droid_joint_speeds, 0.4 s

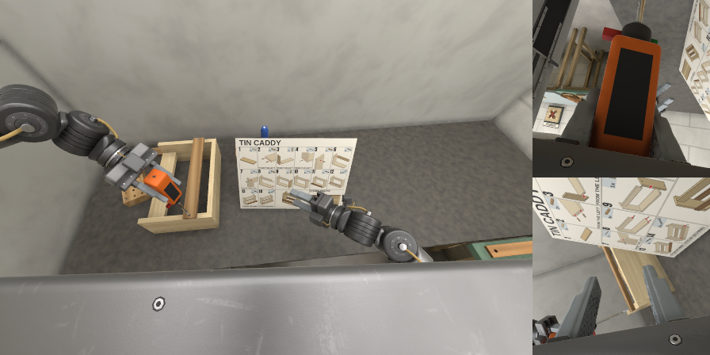R joints -11 33 -23 128 -26 -23 -61, 390 -106 194, 60 72 -34, -22 -26 -94, 44. L joints 86 65 -94 121 -56 36 39, 362 238 325, -32 -69 -65, 90 -43 0, 42. Torso joints 864. Base. Camera 119 -2 765, 53 -2 -85, -3 -100 0

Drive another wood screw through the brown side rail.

[0.00, 0.00, 0.00, 0.00, 0.00, 0.00, 0.00, 0.60, -0.02, 0.00, -0.01, -0.01, 0.01, -0.02, -0.01, 0.71, 0.000, 0.000, 0.000, 0.000]
